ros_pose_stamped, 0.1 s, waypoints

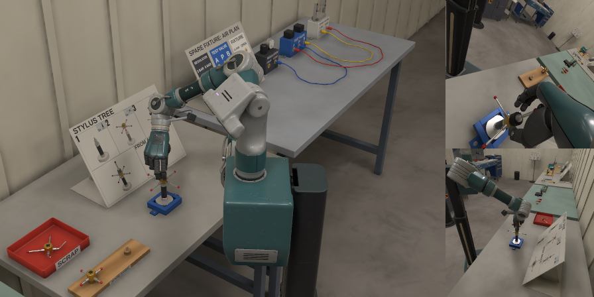R 331 -457 141, -1 0 -100, 9 100 0, 36, tips 15 21 124, 24 72 125, 6 72 125, -10 40 66, -21 40 59. Base. Camera 73 1217 1314, 3 -84 -54, -100 -4 1
pose: {position: {x: 0.3310, y: -0.4574, z: 0.1409}, orientation: {x: -0.045, y: -0.999, z: -0.001, w: 0.005}}
gripper: {position: 0.0359}
thumb: {thumb_x: 0.0147, thumb_y: 0.0212, thumb_z: 0.1243}
index: {index_x: 0.0237, index_y: 0.0721, index_z: 0.1254}
middle: {middle_x: 0.0063, middle_y: 0.0721, middle_z: 0.1251}
ring: {ring_x: -0.0102, ring_y: 0.0404, ring_z: 0.0661}
little: {little_x: -0.0213, little_y: 0.0396, little_z: 0.0591}
base: {forward: 0.0000, left: 0.0000, turn_left: 0.000}

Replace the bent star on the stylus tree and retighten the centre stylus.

pose: {position: {x: 0.3327, y: -0.4582, z: 0.1406}, orientation: {x: 0.160, y: -0.987, z: -0.003, w: 0.007}}
gripper: {position: 0.0364}
thumb: {thumb_x: 0.0148, thumb_y: 0.0209, thumb_z: 0.1243}
index: {index_x: 0.0234, index_y: 0.0726, index_z: 0.1255}
middle: {middle_x: 0.0063, middle_y: 0.0725, middle_z: 0.1251}
ring: {ring_x: -0.0102, ring_y: 0.0404, ring_z: 0.0659}
little: {little_x: -0.0212, little_y: 0.0391, little_z: 0.0595}
base: {forward: -0.0004, left: -0.0001, turn_left: -0.001}
